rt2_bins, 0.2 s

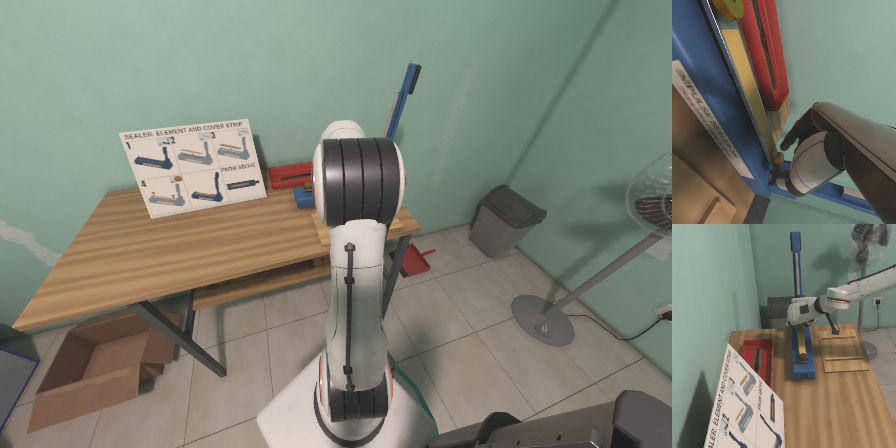R 521 -526 84, -28 -66 -70, 92 -39 0, 22, tips 22 36 177, 21 97 178, 9 62 105, -13 55 95, -29 54 87. Base. Camera 2 99 566, 54 -49 -69, -68 -73 0

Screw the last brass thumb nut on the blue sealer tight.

0 128 129 128 128 128 128 214 128 128 128 128 128 128 128 128 128 128 129 127 128 129 127 128 128 128
